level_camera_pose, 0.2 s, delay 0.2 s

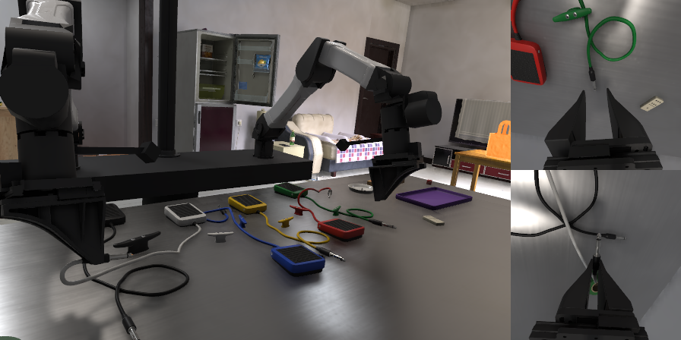R -178 211 417, 19 94 -29, 64 -34 -69, 9. L 300 222 816, 13 96 -25, 63 12 77, 32. Camera 1088, 2 22 98, 100 -7 0
R456553354519594471564466431009 L575556454513596475563512577032

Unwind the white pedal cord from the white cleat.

R449566355509599486563483424000
